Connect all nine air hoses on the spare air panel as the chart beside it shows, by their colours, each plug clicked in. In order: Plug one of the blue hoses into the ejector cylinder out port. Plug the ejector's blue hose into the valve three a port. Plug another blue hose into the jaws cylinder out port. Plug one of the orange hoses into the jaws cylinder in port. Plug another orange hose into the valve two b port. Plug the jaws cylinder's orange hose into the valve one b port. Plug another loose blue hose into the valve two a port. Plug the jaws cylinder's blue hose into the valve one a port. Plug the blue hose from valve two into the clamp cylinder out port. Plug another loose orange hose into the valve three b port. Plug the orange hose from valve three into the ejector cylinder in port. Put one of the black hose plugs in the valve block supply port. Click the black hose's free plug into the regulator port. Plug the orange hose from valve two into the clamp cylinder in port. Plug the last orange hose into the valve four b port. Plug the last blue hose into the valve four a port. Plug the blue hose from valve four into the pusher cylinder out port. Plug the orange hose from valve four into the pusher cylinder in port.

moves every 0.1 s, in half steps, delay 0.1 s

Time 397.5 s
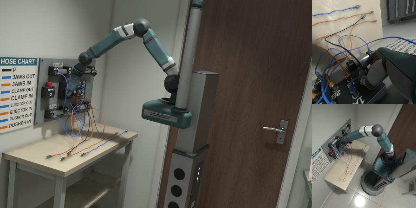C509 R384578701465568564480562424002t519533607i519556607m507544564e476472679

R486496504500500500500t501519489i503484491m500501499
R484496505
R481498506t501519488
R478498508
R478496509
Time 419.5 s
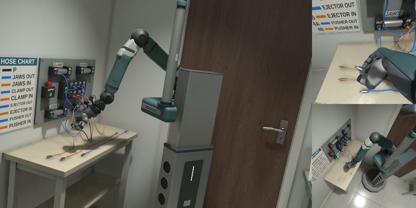C509 R412611643483572433428538559000t518533607i519556609m505537572e478484673

R483458520486530485500
R482458521486530485500
R482458521486532485500
R482460521486532485500
R480460523487532487500
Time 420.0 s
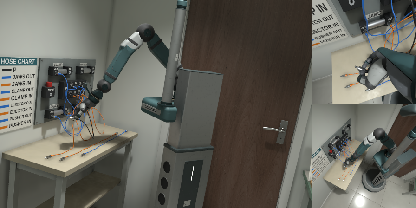C509 R407599648472566430455555570000t518533607i519556609m505537572e483476678

R478460522487532487500
R476462521488532485500
R474464521487532487500
R473464523489532488500
R473466525490532486500
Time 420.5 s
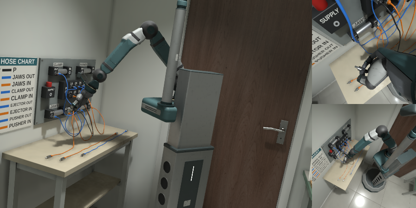C509 R400589654459562433485568572000t518533607i519556609m505537572e487473681

R471466522489534488500
R468468521489534488500
R465470522489534488500
R463474521491532489500
R463478521493530489500
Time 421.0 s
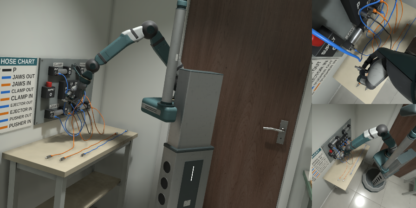C509 R391581659447561442513574566000t518533607i519556609m505537572e486473682

R462484519496522492500
R463490517497514497500
R475496511
hold
hold
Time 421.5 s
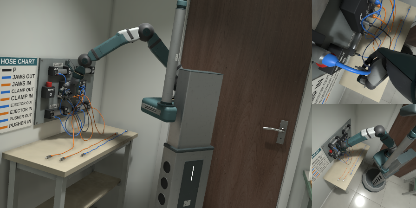C509 R382578663441562448526575560000t518533607i519556609m505537572e482477684

R502498501
hold
hold
hold
hold
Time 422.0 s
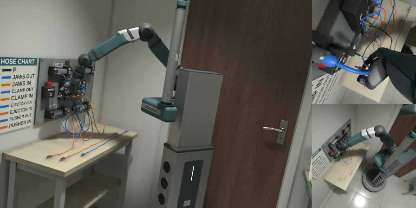C509 R383578663441562448526575560000t518533607i519556609m505537572e482476684

hold
hold
hold
R488502504498504499500
R478502509498510499500
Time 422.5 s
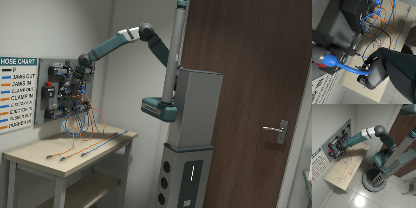C509 R382578664441562448527576560000t518533607i519556609m505537572e481477684

R470504513498512499500
R468504513498510499500
R475502511498506499500
R483500507
R490500505
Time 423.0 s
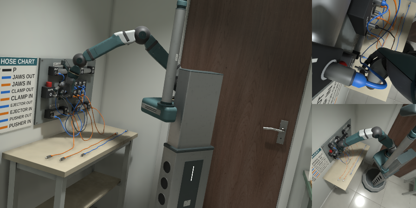C509 R375579666438561452531576556000t518533607i519556609m505537572e477481684

R494500504
R495500503
R495498503
R495498503500500500500
R492498504
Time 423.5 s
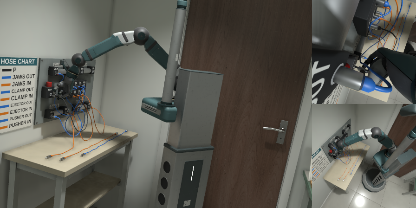C509 R373579667438562452532576557000t518533607i519556609m505537572e476483684

hold
hold
hold
hold
R501500498
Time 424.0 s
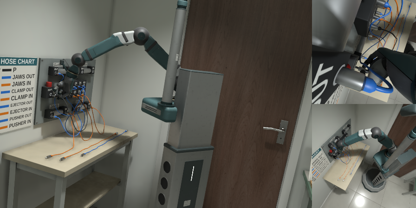C509 R373579667438562452532576557000t517533607i519556610m505537572e476483685

R505500497
R506504496
R502504494
R499502497
R493500502
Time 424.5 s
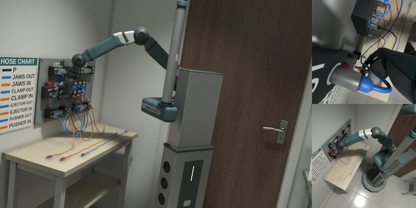C509 R373579667437561452531576556000t517533607i519556610m505537572e476483684

R492500504
R495500503
hold
hold
hold
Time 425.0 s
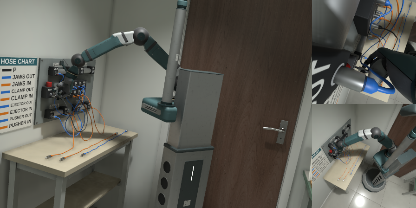C509 R373579667438562452532576557000t517534607i519556610m505537572e476483684

R500500500
R505498497
R507496498
R504492501
R499492504
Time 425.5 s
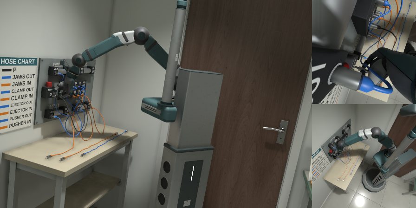C509 R374579667437561452531576556000t517533607i519556610m505537572e477482684

R495496503
R493500502
R493500502
hold
hold
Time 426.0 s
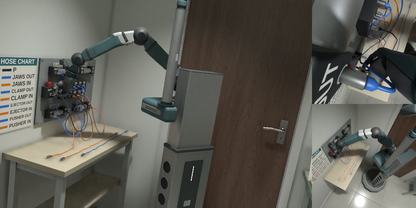C509 R373578668437561452531576557000t517533607i519556610m505537572e476483685

hold
Rt501504498i501494496m501506502
R497502501t502513494i502487492m501505501
R493502502t503520488i504481486m501503500
R491502503t503523486i504478483m500500497
R488502504
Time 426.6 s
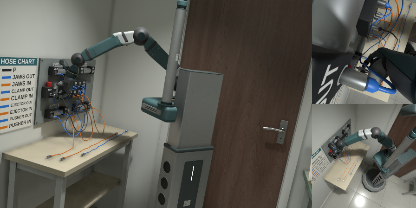C509 R372578668437562452531576557000t516534607i519556610m506542572e475483685

R485500506m500500497
Ri505478483m500500497
Rm500500497
R497502501
R500502500m500500497
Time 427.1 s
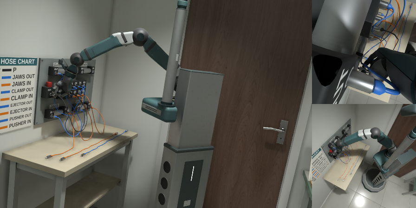C509 R371578668437561452531576557000t515534607i518556610m506541567e475484685

R503502499
hold
R501502498m500501499
hold
hold
